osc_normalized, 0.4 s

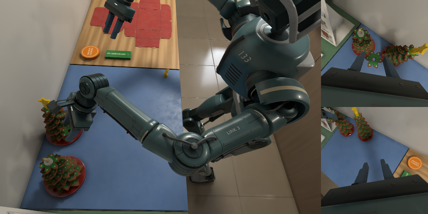R 584 -121 307, 42 40 -82, 71 -71 1, 36. L 672 260 220, 52 23 -82, 40 -92 -1, 53. Base. Camera 410 556 829, -4 -55 -84, -100 -2 6

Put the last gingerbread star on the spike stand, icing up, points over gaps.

[0.000, 0.000, 0.000, 0.000, 0.000, 0.000, 0.35, 0.167, 0.283, 0.000, 0.000, 0.002, 0.162, 0.22, 0.000, 0.000, 0.000]
